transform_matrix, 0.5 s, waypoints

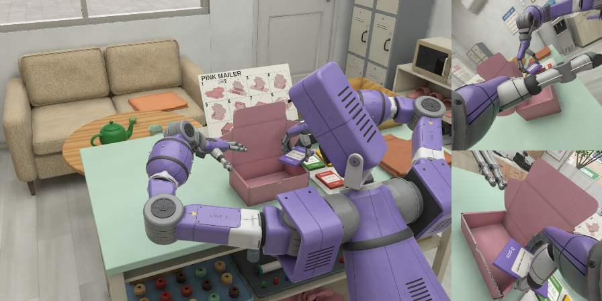R 530 -61 943, -1 0 -100, 87 49 -1, 65, tips 15 7 124, 21 87 125, 4 87 125, -12 87 122. L 507 219 963, 8 -21 -97, -32 92 -22, 96, tips 122 -2 32, 26 -142 99, 4 -151 104, -17 -143 100. Base. Camera -591 642 1679, 81 -32 -48, -37 -93 -1
right matrix: -0.488 0.873 -0.010 0.530 0.873 0.488 0.000 -0.061 0.005 -0.009 -1.000 0.943; gripper: 0.065; thumb: 0.015 0.007 0.124; index: 0.021 0.087 0.125; middle: 0.004 0.087 0.125; ring: -0.012 0.087 0.122
left matrix: -0.943 -0.323 0.075 0.507 -0.332 0.920 -0.210 0.219 -0.002 -0.223 -0.975 0.963; gripper: 0.096; thumb: 0.122 -0.002 0.032; index: 0.026 -0.142 0.099; middle: 0.004 -0.151 0.104; ring: -0.017 -0.143 0.100
base: 0.000 0.000 0.000

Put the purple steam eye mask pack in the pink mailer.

right matrix: -0.044 0.999 0.000 0.539 0.999 0.044 0.005 0.034 0.005 0.000 -1.000 0.900; gripper: 0.050; thumb: 0.015 0.022 0.124; index: 0.021 0.079 0.125; middle: 0.004 0.082 0.125; ring: -0.012 0.086 0.122
left matrix: -0.943 -0.323 0.076 0.507 -0.331 0.920 -0.211 0.219 -0.002 -0.224 -0.975 0.963; thumb: 0.122 -0.001 0.031; index: 0.027 -0.144 0.096; middle: 0.004 -0.151 0.105; ring: -0.017 -0.142 0.100
